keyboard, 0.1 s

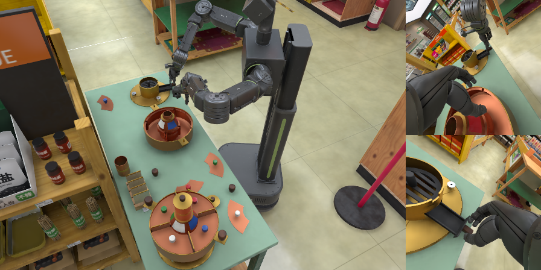R -164 1110 1454, -5 97 -24, -35 20 91, 22, tips 13 22 104, 20 56 105, 5 57 105, -8 34 55, -18 32 50. L -91 997 1157, 0 100 0, 65 0 -76, 51, tips 12 -7 104, 20 -71 105, 5 -71 105, -8 -33 56, -18 -33 50. Base. Camera 1170, 1 74 68, 100 -1 0

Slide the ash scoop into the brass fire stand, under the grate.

R> f6 L> x1
